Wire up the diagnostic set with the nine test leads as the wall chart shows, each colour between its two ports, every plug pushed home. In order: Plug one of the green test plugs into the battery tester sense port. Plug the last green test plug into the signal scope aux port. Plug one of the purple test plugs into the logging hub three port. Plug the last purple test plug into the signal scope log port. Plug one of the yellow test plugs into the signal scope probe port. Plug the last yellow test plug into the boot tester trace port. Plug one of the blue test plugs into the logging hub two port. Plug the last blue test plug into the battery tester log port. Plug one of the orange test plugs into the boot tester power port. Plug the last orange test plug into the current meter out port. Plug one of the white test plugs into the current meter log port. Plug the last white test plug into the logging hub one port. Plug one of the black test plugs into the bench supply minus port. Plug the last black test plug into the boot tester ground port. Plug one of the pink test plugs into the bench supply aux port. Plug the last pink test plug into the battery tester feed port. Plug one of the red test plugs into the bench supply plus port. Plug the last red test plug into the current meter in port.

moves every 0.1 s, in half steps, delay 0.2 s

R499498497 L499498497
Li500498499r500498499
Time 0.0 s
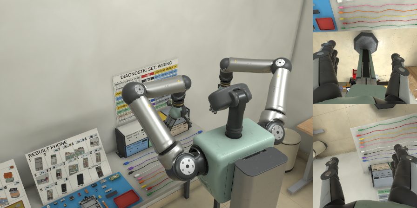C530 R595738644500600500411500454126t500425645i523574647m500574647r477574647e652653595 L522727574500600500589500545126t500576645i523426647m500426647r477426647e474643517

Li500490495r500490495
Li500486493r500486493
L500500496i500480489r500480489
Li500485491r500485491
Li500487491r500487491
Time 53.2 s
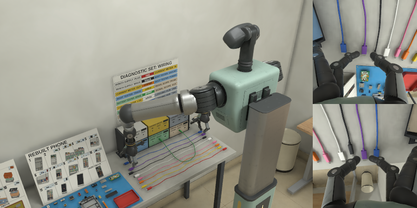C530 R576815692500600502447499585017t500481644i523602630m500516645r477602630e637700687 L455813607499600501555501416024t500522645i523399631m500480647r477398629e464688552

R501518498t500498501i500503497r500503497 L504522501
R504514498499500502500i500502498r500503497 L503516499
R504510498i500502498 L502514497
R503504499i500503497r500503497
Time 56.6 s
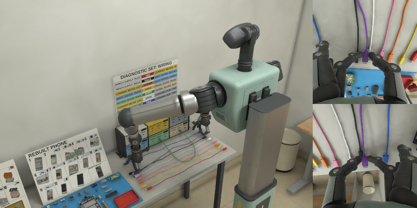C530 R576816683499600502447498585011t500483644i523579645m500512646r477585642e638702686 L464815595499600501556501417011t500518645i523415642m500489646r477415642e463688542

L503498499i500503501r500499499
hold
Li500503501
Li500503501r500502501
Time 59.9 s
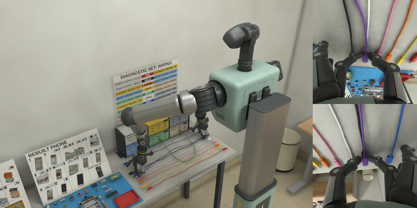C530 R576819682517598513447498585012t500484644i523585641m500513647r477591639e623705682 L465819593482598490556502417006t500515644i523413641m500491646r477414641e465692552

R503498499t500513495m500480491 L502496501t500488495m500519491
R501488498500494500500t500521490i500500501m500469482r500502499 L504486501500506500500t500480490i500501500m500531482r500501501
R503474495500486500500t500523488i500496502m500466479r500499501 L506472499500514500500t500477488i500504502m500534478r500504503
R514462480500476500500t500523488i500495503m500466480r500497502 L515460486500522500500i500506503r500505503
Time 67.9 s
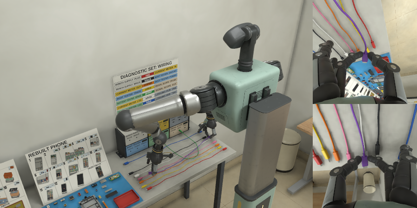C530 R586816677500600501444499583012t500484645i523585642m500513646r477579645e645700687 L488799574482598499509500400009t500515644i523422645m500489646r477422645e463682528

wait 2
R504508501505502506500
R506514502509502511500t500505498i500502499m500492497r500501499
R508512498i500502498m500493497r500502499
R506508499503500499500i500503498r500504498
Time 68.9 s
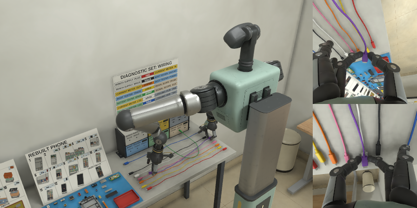C530 R586820677501600507446495584012t500484645i523586642m500513646r477582643e645702686 L488799574482598499509500400009t500515644i523422645m500489646r477422645e463682528

R498500499507500483500i500506496r500502499
hold
R506500499r500501499
hold
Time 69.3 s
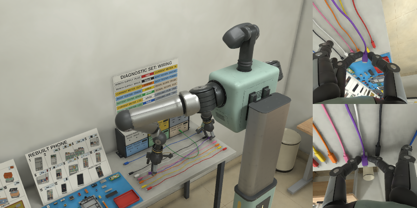C530 R585820677516598513445498584012t500484645i523589640m500513646r477585642e631705684 L488799574482598499509500400009t500515644i523422645m500489647r477422645e463682528

hold
hold
hold
hold
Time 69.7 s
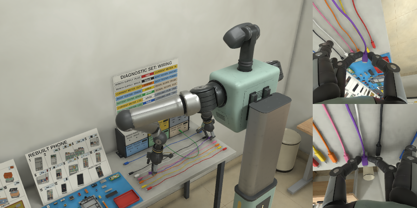C530 R586820677516598513445498584012t500484645i523593637m500513646r477586641e631705684 L488799574482598499509500400009t500515644i523422645m500489647r477422645e463682528

hold
hold
hold
hold
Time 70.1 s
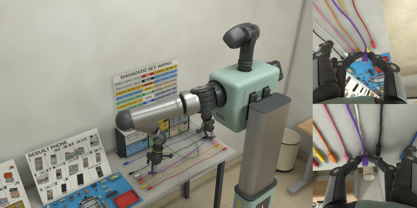C530 R586820677516598513445498584012t500484645i523593637m500513646r477586641e631705684 L488799574482598499509500400009t500515644i523422645m500489647r477422645e463682528

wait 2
Rt500510496i500501499m500486494r500502499
R503498499t500518492m500474487r500501500e492494502
R501486498500494500500t500524488i500499500m500466480r500498501
R501472496500484500500t500524488i500499501r500494503
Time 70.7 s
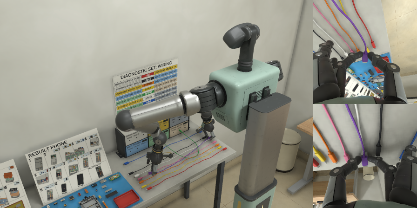C530 R586820677516598513445498584011t500484645i523593637m500513646r477586641e631705684 L488799574482598499509500400009t500515644i523422645m500489647r477422645e463682528

R511462483500476500500i500499500
R523456467500470500500r500494503
R537464445498468499500 L505498493500502500500
R551472428497468501500 L507500486500504500500
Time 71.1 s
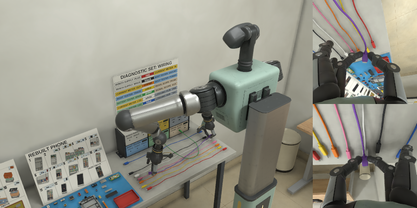C530 R587813675514598515434498575009t500485644i523588641m500512645r477582643e633700687 L488799574482598499509500400009t500515644i523422645m500489647r477422645e463682528

R558476421497468501500i500503498r500498501e527492506 L511500481500504500500
R558476421498468499500 L511502476500506500500
R555476423498468499500 L511502473500506500500
R548478429496466499500 L511502473500506500500
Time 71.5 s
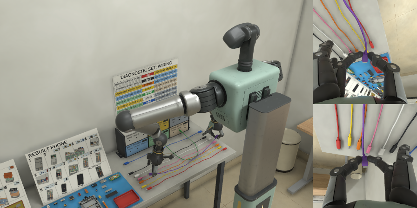C530 R596808661510598516420499560009t500485644i523585642m500512645r477579644e639699688 L489799572482598499507500400009t500515644i523422645m500489647r477422645e463682526

R527482453497466501500 L511502473500506500500
R507488478499466502500 L515502479500508500500
R482494505499464502500 L527500496501516498500
R464498528499464502500e496476509 L544498518501524498500
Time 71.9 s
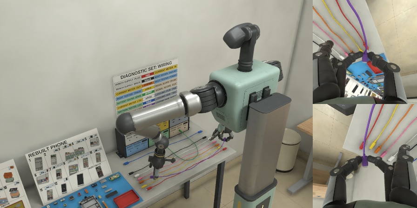C530 R605803647506598517407499537009t500485644i523585642m500512645r477578645e641699687 L491800566482598500502500400009t500515644i523422645m500489647r477422645e464682521

R450500541499464502500 L558496547500530500500e492524576
R448500544498466503500 L565492568499534502500e491530613
R446500548499466504500 L568490578499536502500e499532625
R447500549499464504500 L571490577500536500500m500537476e512532624
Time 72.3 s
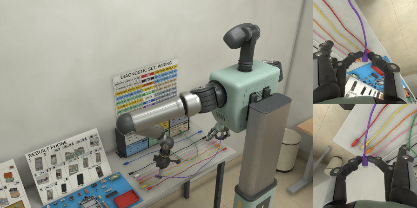C530 R598802652500598517401498511009t500485644i523585642m500512645r477578645e641695689 L500800570483598503485501401009t500515644i523422645m500489647r477423645e464684527

R448500544499464504500 L570490574500536500500e519528622
R445500545501464506500 L570490574498536499500e530524622
R442500545499464504500 L570490574500536500500e537516617
R439500550501464503500 L569490576500534500500e542512609
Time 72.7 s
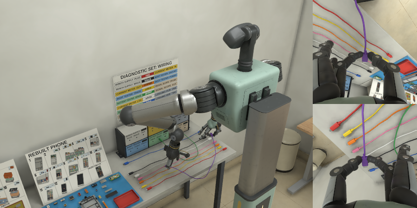C530 R585803663493598516401495484009t500485644i523585642m500512645r477578645e640691691 L514798587484598508458500409009t500515644i523422645m500489646r477422645e465691554

R436500555501466503500 L569490576500534500500
R432502558499468504500 L569490576500532500500
R432506558499474504500 L569490573500530500500
R438512555501480503500e458500493 L569490573500526500500
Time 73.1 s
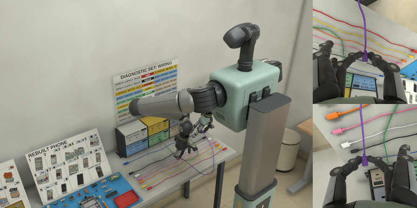C530 R571803674486598513410493458009t500485644i523586642m500512645r477578645e635688691 L530796604487598511436500423009t500515644i523422645m500489646r477422645e474694578

R454518546501488503500e458504491 L564490570500522500500e555490576
R468522536502494501500 L556492560500518500500e554472573
R478524529 L545492548502512501500e544476556
R483524522 L534494535503508499500e529490532
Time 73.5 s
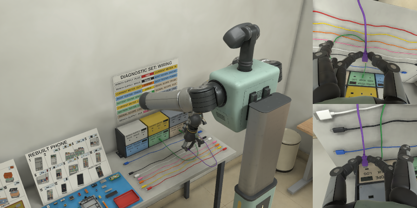C530 R558807686482598510418491444009t500485644i523586642m500512645r477578645e627688690 L544795621489599513422500438009t500515644i523422645m500489646r477422645e486695596

R486520517 L519496518
R489512512 L505496503500502500500
R494506505
R498502499
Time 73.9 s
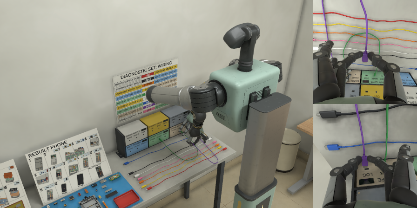C530 R553812692482598510418491443009t500485644i523586642m500512645r477578645e622691688 L552794629490598515417500444009t500515644i523422645m500489646r477422645e494692605

hold
hold
hold
hold
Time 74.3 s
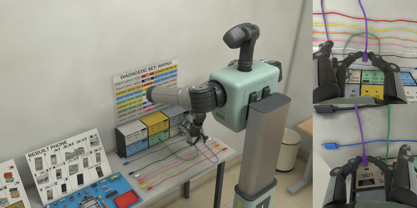C530 R553813693482598511418491443009t500485644i523586642m500512645r477578645e621692687 L552794629490598515417500444009t500515644i523422645m500489646r477422645e494692605

L498500496
hold
L498498496
L499498497
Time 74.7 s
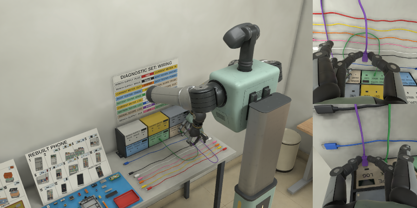C530 R553813693482598511418491443009t500485644i523586642m500512645r477578645e621692687 L551794629490598514417500444009t500515644i523422645m500489646r477422645e494692605

hold
Rt500526485m500464477
R497500501499498502500t500528484m500461475
R493502503t500529483m500461474
R493502503500498500500t500528484m500460474
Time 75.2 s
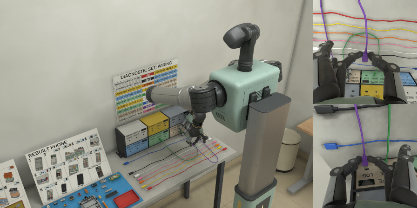C530 R553814693482598510418491443009t500485644i523586642m500512645r477578645e621692687 L551794629490598515417500444009t500515644i523422645m500489646r477422645e494692604

R493500503
R494498505
R495498507
R497498505
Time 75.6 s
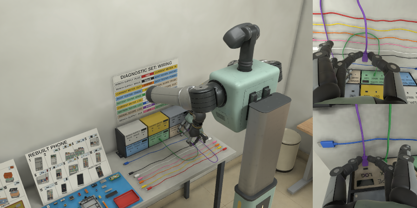C530 R551814695482598510419491442009t500486644i523586642m500512645r477578645e620693686 L551794629490598515417500444009t500515644i523422645m500489646r477422645e494692604

R497498505
R497498505
R496498502
hold
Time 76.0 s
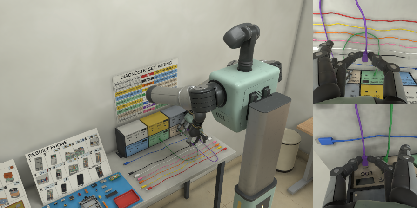C530 R550814696482598510419491442009t500486644i523586642m500512645r477578645e619693686 L551794629490598515417500444009t500515644i523422645m500489646r477422645e494692604

hold
R498496503
R495496507
Lt500478490m500538475
hold
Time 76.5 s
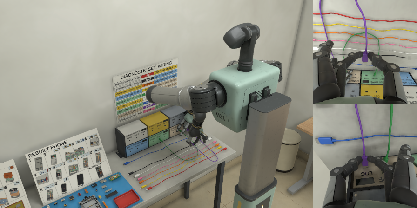C530 R550814697482598510419491442009t500486644i523586642m500512645r477578645e619693686 L551794629490598515417500444009t500515644i523422645m500489646r477422645e494692604

hold
R494496505502498501500
R493496507502496501500
R492494509502496501500
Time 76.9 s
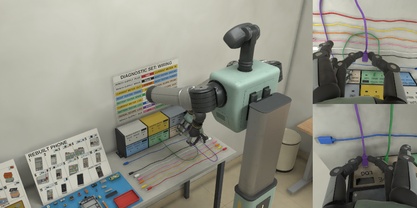C530 R550814697482598510419491442009t500486644i523586642m500512645r477578645e618693686 L551794629490598515417500444009t500516644i523422645m500489646r477422645e494692604

R490492510501494503500
R488492511501494503500
R487494513502494501500
R487492513
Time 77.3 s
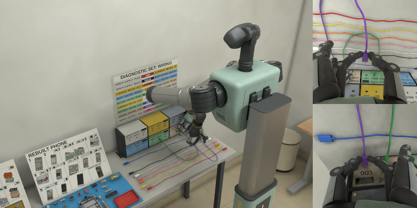C530 R549814697481598508421490439009t500486644i523586642m500512645r477578645e618693686 L551794629490598515417500444009t500516645i523422645m500489646r477422645e494692604

R485492514503496502500
hold
hold
hold
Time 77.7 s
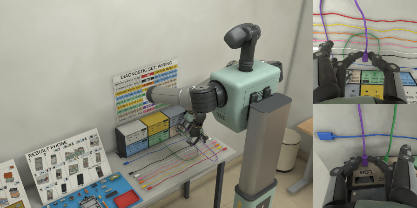C530 R549814698482598508424491436009t500486644i523586642m500512645r477578645e617692686 L552794629490598515417500444009t500516645i523422645m500489646r477422645e494692604

hold
R489492509
R488492511502498501500
hold
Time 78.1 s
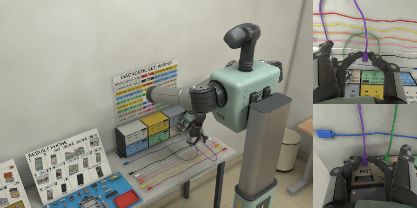C530 R549814698481598508424491436009t500486644i523586642m500512645r477578645e617692686 L551794629490598515417500444009t500516645i523422645m500489646r477422645e494692604

R487494508502498504500
hold
hold
R496494502
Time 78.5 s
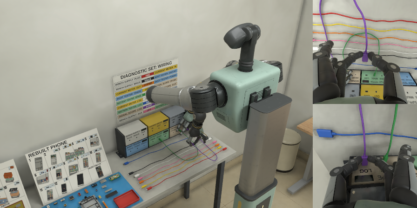C530 R549814698481598507425490435009t500486644i523587642m500512645r477578645e617692686 L551794629490598515417500444009t500516645i523422645m500489646r477422645e494692604

R501494496t500520490i500502499m500470483
R501496496t500507497i500501500m500489496
Rt500499500m500499500
Rm500501500
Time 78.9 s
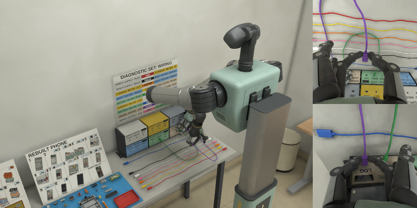C530 R549814698480598508425490435009t500486644i523587642m500512646r477578645e618692686 L551794629490598514417500444009t500516645i523422645m500489646r477422645e494692604

hold
Rt500500499m500500499
Rt500498500m500502500r500502499
Rt500497500i500502499m500503500
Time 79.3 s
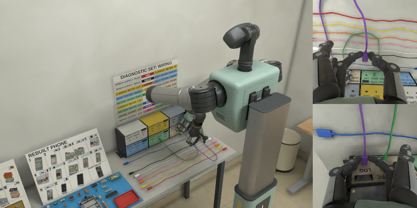C530 R549813698480598508425490434014t500483644i523586642m500515646r477578645e619692686 L551794629490598515417500444009t500516645i523422645m500489646r477422645e494692604

R502498497t500497500m500503500
Rt500498500i500503498r500502499
Ri500508495m500502500r500511494
Ri500511492r500516490
R501496498t500499500i500510492r500516490
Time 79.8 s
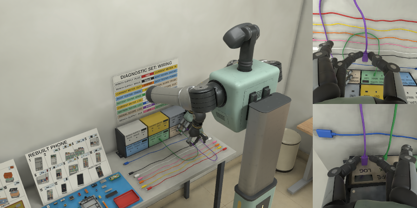C530 R549813698480598508425490434019t500480644i523587641m500518646r477580644e619692686 L551794629490598515417500444009t500516645i523422645m500489646r477422645e494692604

R505488493t500499501i500508494r500513491
R509476487i500507494r500508494
R518462474m500501500r500505496
R526450462t500501500m500499500e525464517
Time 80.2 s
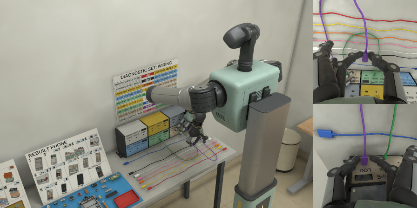C530 R549813697480598508425490434021t500480644i523597635m500519646r477598633e620691687 L551794629490598514417500444009t500516645i523422645m500489646r477422645e494692604

R538448451501502498500t500502499m500497499
R550450447501504498500t500508497i500499501m500488496r500499501
R571466456499514497500t500502500i500501499m500499500r500501499
R589480469501522496500t500505499i500499501m500493498r500499500
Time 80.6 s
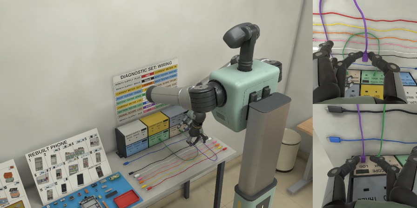C530 R555803690480598509425491435021t500479645i523602630m500518646r477602630e627684691 L551794629490598515417500444009t500516645i523422645m500489646r477422645e494691604

R598488473501526496500t500498501i500501499m500505502r500501499e565488508
R601490477501528496500t500498501r500502498
R600492478502530494500m500505502
R599494475500530493500 L500498500
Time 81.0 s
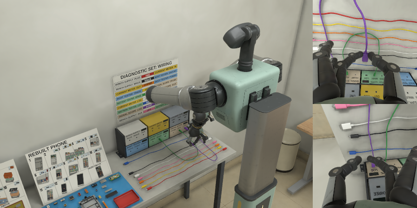C530 R573797682484598512416492446011t500484644i523601630m500512645r477600632e641681693 L551794629490598514417500444009t500516645i523422645m500489646r477422645e494691604

R601494477500530493500 L502494518501500498500
R600494478501528496500 L505488542
R590494481502524497500r500503497 L509482564502502497500
R580494482501520496500 L511478583504504498500
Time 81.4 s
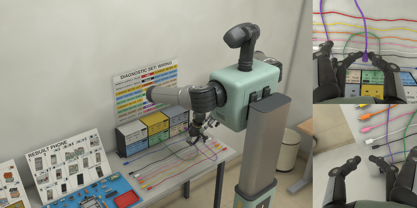C530 R595796678491598515406497467018t500482645i523601630m500517646r477600631e657680692 L552793631490598515417500444009t500516645i523422645m500489646r477422645e494691605

R565494483501516496500e556508482 L512476588504504498500
R548496487501510498500e546506483 L512478588504502498500
R524498492e520498492 L511478587504502498500
R505498496500502500500e504500498 L511476587505502496500
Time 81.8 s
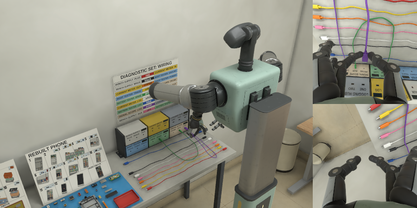C530 R613795674496598517402499483018t500481645i523601630m500517646r477600631e672680689 L554789648492598517416503446009t500516645i523422645m500489646r477422645e498688609

L511476587505502496500
L510476589
L508484585503502499500
L503494577504502498500
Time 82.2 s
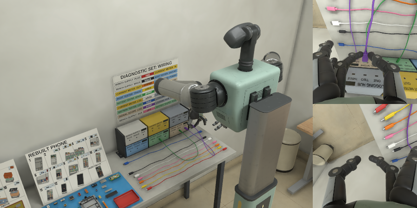C530 R617795674497598517401499485018t500481645i523601630m500517646r477600631e675680688 L557785668495598519415506447009t500516645i523422645m500489646r477422645e506685615

L493506560
L485518540
L480524530
L483524522
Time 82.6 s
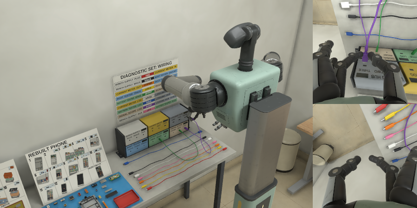C530 R617795674497598517401499485018t500481645i523601630m500517646r477600631e675680688 L557784685496598520415507448009t500516645i523422645m500489646r477422645e515684620

L485520514
L490512510
L495506504
L498500499
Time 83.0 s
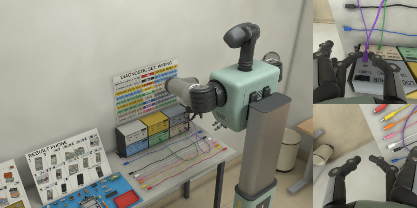C530 R616795674497598517401499485018t500481645i523601630m500517646r477600631e675680688 L554789691496598520415508448009t500516645i523422645m500489646r477422645e520687621

hold
hold
hold
hold
hold
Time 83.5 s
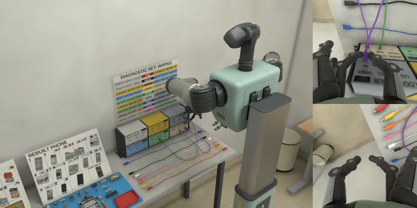C530 R617795674497598517401499485018t500481645i523601630m500517646r477600631e675680688 L553790693496598521415508448009t500516645i523422645m500489646r477422645e520688621

R497498498
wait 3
L497498498t500474486m500542469
L493496500497502501500t500473485m500543467
L491496503t500472485
